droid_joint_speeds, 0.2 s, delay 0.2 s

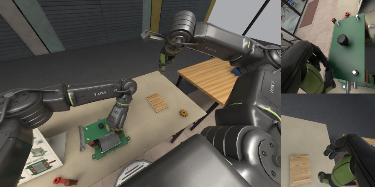R joints 116 71 -89 125 -106 104 -97, 414 -335 1155, 1 1 -100, 82 -57 1, 38, tips 15 21 124, 23 74 125, 6 73 125, -10 40 66, -21 39 59. L joints 91 -6 -101 85 -67 110 35, 327 -29 965, 0 0 -100, 54 -84 0, 2, tips 18 -34 106, 18 -58 108, 6 -44 64, -10 -42 57, -22 -41 52. Torso joints 453. Base. Head -28 47. Camera 93 -40 1422, 60 -32 -73, -47 -88 0

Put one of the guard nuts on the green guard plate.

[0.00, 0.00, 0.00, 0.00, 0.00, 0.00, 0.00, 0.61, 0.000, 0.000, 0.000, 0.000, 0.000, 0.000, 0.000, 0.000, 0.000, 0.000, 0.000, 0.000, 0.000, 0.000, 0.000, 0.01, -0.05, -0.05, 0.09, -0.16, 0.05, -0.30, 1.00, 0.000, 0.000, 0.000, 0.000, 0.000, 0.000, 0.000, 0.000, 0.000, 0.000, 0.000, 0.000, 0.000, 0.000, 0.000, 0.000, 0.000, 0.000, 0.00, 0.00, 0.00]
